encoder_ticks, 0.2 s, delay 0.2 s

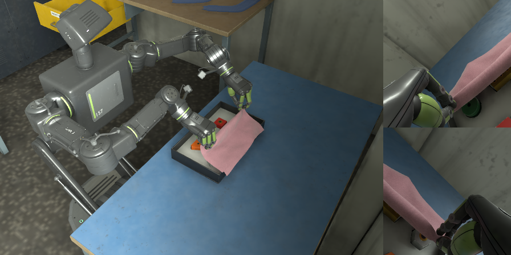R joints 98 11 -86 102 -134 88 -99, 514 67 109, 26 0 -96, 95 16 26, 0, tips 16 29 123, 23 42 123, 5 41 122, -10 43 56, -22 42 51. L joints 70 73 -54 119 62 -66 35, 506 304 109, 26 0 -97, -95 18 -25, 0, tips 13 -38 121, 21 -43 123, 5 -51 121, -10 -43 56, -22 -42 51. Torso joints 302. Base. Camera 945 -642 983, -42 59 -69, 82 58 0
3157,2170,1064,3208,528,3047,921,0,16,29,123,23,42,123,5,41,122,-10,43,56,-22,42,51,2842,2877,1439,3403,2753,1299,2447,0,13,-38,121,21,-43,123,5,-51,121,-10,-43,56,-22,-42,51,302,0,0,2048

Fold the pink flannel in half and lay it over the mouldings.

3140,2153,984,3364,396,3142,1075,0,18,53,114,19,35,119,5,34,118,-10,43,56,-21,41,52,2715,3043,1416,3581,2561,1475,2629,0,17,-55,114,18,-33,118,5,-46,119,-10,-43,56,-21,-42,51,302,0,0,2048
